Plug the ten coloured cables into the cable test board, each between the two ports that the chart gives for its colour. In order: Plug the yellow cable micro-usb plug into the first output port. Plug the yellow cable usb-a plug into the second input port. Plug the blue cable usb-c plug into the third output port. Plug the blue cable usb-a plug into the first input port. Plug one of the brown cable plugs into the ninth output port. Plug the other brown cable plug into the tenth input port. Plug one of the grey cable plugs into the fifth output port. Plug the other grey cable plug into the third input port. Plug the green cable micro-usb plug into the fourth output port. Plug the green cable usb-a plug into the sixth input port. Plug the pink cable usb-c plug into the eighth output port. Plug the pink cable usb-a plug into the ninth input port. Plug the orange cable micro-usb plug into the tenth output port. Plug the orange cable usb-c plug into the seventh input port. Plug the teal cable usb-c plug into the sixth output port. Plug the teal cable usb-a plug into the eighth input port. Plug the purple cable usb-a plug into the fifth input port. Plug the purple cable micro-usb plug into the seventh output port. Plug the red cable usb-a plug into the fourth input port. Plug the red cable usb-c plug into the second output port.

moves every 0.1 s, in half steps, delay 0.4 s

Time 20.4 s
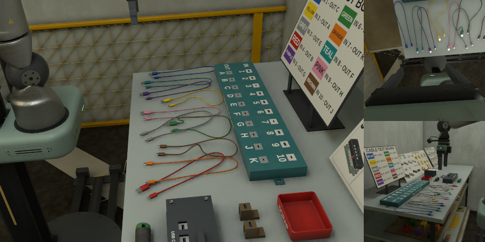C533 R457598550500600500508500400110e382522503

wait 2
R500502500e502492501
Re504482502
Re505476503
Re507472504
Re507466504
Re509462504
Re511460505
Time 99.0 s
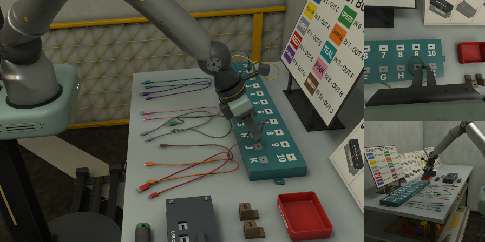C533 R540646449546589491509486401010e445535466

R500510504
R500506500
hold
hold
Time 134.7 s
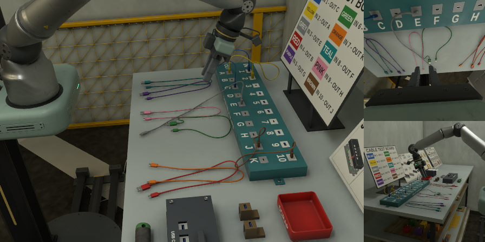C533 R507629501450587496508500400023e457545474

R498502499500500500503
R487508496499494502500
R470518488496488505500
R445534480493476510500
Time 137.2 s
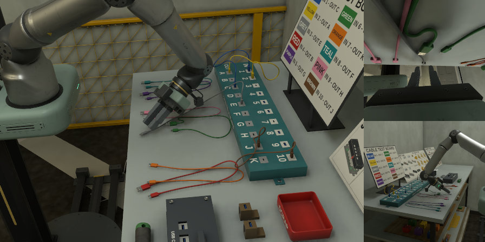C533 R465658483432558456555500416023e462554472

hold
hold
R500502500500500500477
hold
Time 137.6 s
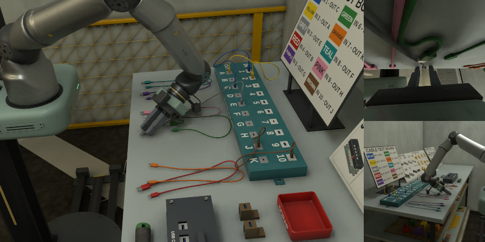C533 R464661482431557455554500416023e463556472

hold
hold
hold
hold
R500492500e495496493
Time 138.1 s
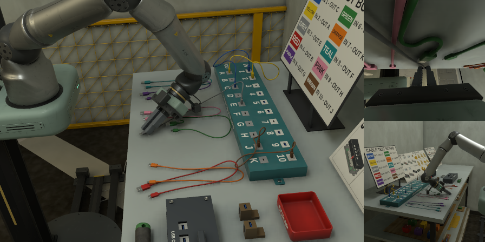C533 R464661482431557455554500416010e463556472

R502478501501500498500
R511458505501500494500
R523442511501500489500
R543430521503502479500
R561426530503504470500e463438513
R574426536504504464500e462442515
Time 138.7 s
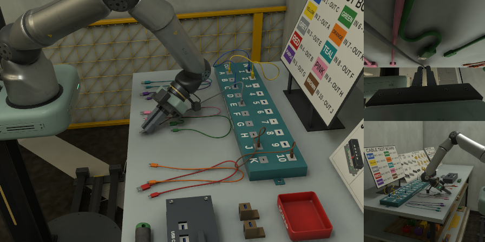C533 R465656483433559455555499416010e461552472

R578432541505504462500e464448518
R589446546509506455500e471458519
R600468551510508447500e478468518
R611488555514512440500e485478517
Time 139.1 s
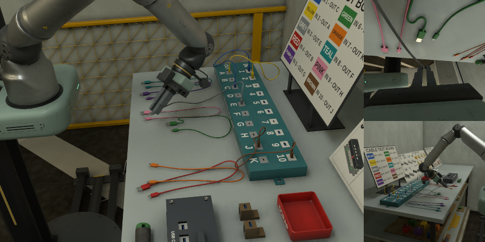C533 R475642488443570458552492415010e453539475

R619500561516512435500e492486516
R626504562517512433500e497492516
R626504562519512434500e502496519
R621506562522512437500e508502520
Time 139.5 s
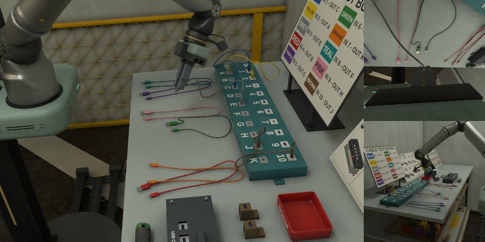C533 R499632500475591468540479411010e448531479

R616508559523512444500
R605520554519508456500
R593530550514506467500
R576540544509504478500
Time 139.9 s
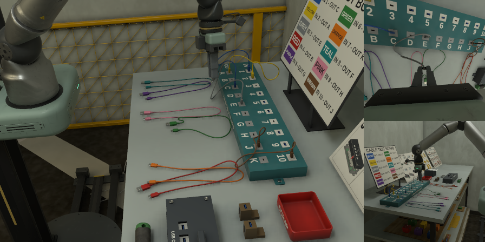C533 R526633514519596481520478405010e449531483

R558546537505502485500e540544528
R533548532504500491500e531538522
R513546529503500495500e524528523
R502536528
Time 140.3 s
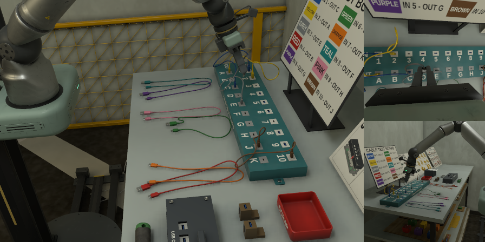C533 R544637524541591490510484402010e456537490

R500526522
R499520515
R498514508
R498510504
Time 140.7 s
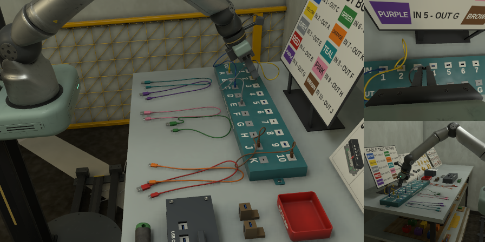C533 R551647532546588492509486401010e461544495

hold
R500504500
hold
hold
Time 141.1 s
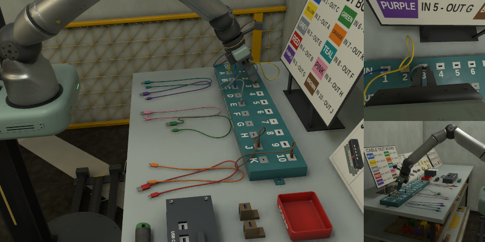C533 R550650534546588492509486401010e463545497

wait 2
R502502501
R504502500
R506502501
R508502502
R508502502
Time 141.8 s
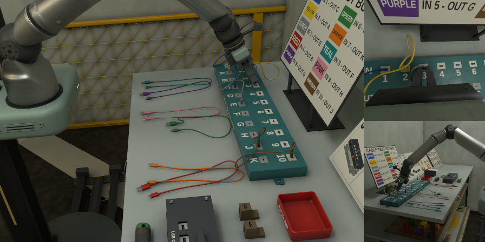C533 R551650534546588492509486401010e463546497

R506502501
R502504501500500496500
R498504504500500491500
R495502506503500488500
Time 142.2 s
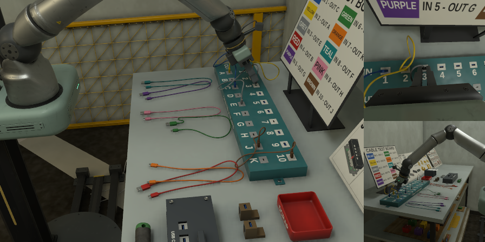C533 R552650534546588492509486401010e463547497

R494504508508500488500
R496504505512498484500
R494506504516498481500e486482511
R493508501517498488500
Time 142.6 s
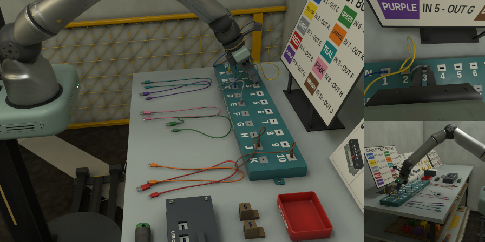C533 R552651534552585493508487401010e462544500

R494510499516498499500
R496514498
R497518501504500506500
R497522501
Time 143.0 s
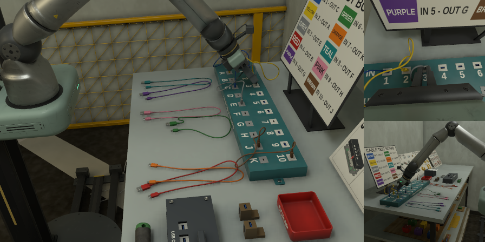C533 R551651534562579501508495400010e460541501

R498526499499500506500
R498526499499500506500
hold
hold
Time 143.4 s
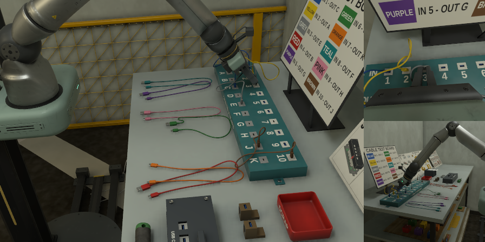C533 R551651534561579505508500400010e460541499

hold
hold
R498512499
R498508499499500502500
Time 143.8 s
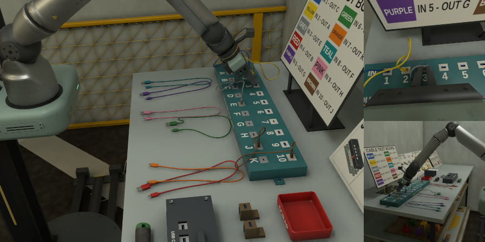C533 R551652534560580505508500400010e460542499

R500502500501500498500
R500498500
R500496500
hold
R500496500499500497500
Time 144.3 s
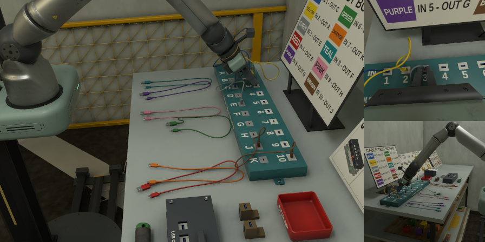C533 R551652534560580505508500400010e460542499

hold
hold
hold
R500498500500500500515
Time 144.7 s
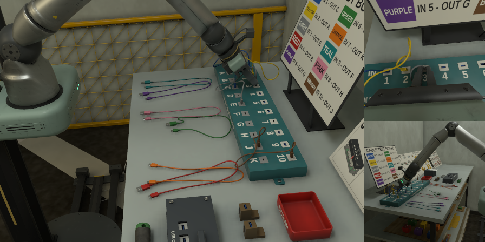C533 R551652534560579505508500400010e460541500

R500500500
hold
hold
R496492500498500499500
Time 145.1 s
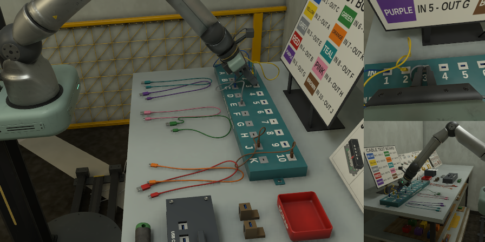C533 R551652534561579505508500400025e460541500

R494482499496502498500
R487464498494502499500
R483450494492502503500
R472440484487506509500
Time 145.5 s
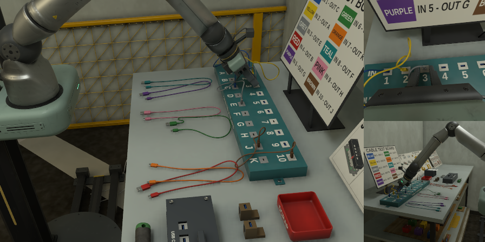C533 R551651534561579504508499400025e459541500

R463440471481508520500
R449442450473508536500
R437446433471510550500
R427458426475510561500
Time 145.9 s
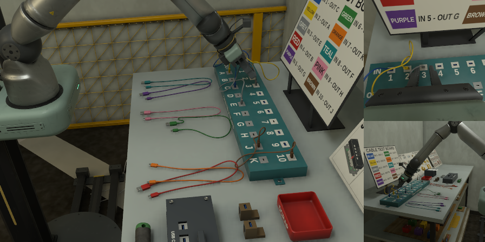C533 R547641532559581497505493400025e454533501

R423476425483510567500e513516460
R422504424497510570500e526534448
R420526427511510572500e532550440
R421542430520508572500e537566434
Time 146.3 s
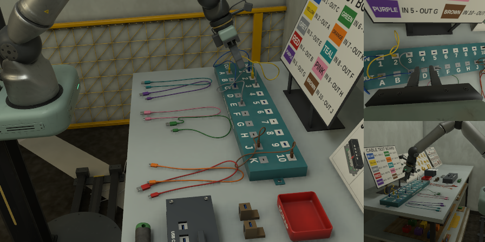C533 R534630519529593477504475403025e449530494

R423550431524510570500e540578433
R426558433520510568500
R432562438514506563500
R443564448507504555500
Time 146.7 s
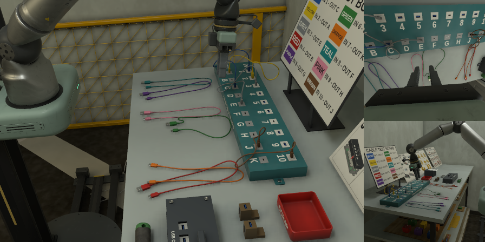C533 R517633504477596482510484402025e455539482

R453560455500502545500
R468546466498500530500
R479530479497500519500
R489514490
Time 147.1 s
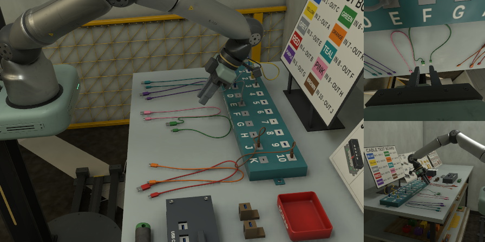C533 R501648489432573495508500400025e464558472

hold
hold
hold
hold
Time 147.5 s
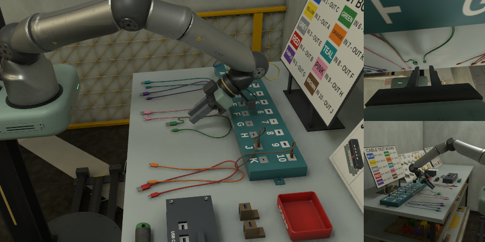C533 R497653485424564494508500400025e468567471

R487504498499498502497
R475510497499496506497
R460516496499494511500e495504487
R451522496499492511500
R462524497500494509500
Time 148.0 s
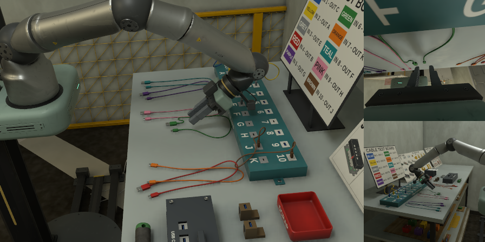C533 R497654485424564493509500400024e467567471

R480524499499496506500
R494520499
R498510499
R500504500
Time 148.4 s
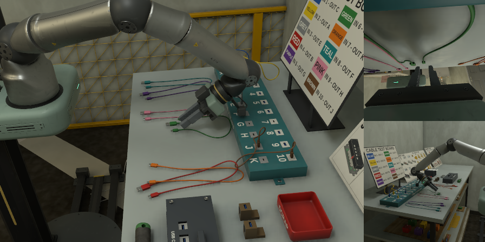C533 R487658484419558489514500401022e467568469

hold
hold
R500502500500500500478
hold
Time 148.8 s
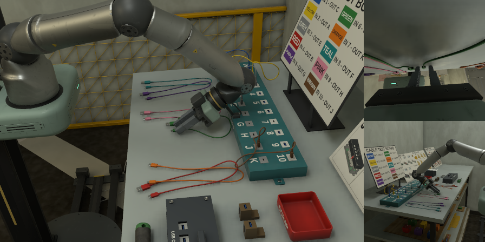C533 R486661484419557488515500401022e468570469

hold
R500502500
hold
hold
R500492500
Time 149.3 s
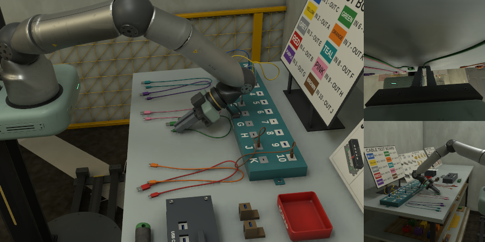C533 R486661484419557488515500401009e468570470

R502480501499500497500
R506456505501500494500
R514438512502500487500
R526424519501500476500
R537416529502498465500e462416508
R547418536501498458500e455416509
R552430539501498452500
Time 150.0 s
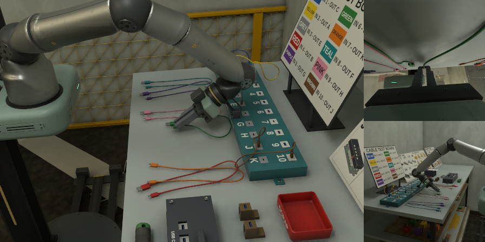C533 R488654485421560488515500401009e465562470

R561456543501498443500
R568482547501498434500
R576496550501498429500
R576500553503496426500e458448522
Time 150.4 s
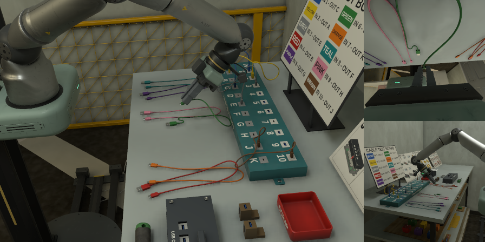C533 R498635493445582488515496401009e456544473

R576504553503496426500e464454527
R577508551501496429500e475464541
R572520553500496440500
R565534550501498452500
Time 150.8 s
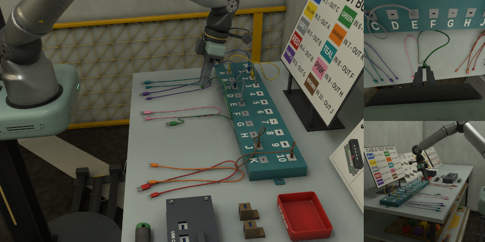C533 R514633504493599488513489402009e446530478

R551546541502498468500
R535556528501498480500
R520556514
R506548505
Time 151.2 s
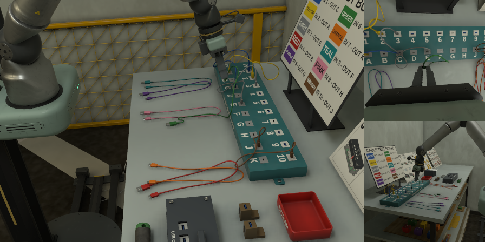C533 R527636514534594489510485402009e445526489

R501534498501500498500
R500522500
R500512500
hold
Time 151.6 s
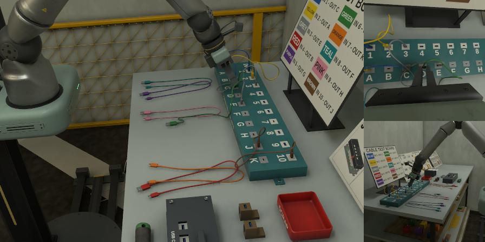C533 R534648519545589490509484402009e451531497

R499506497
hold
hold
hold
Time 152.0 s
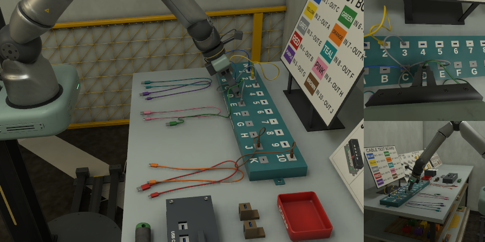C533 R534651519546588491509485402009e452532498

hold
R503504499
R505502498
hold
R505502498
R506502501e507506495
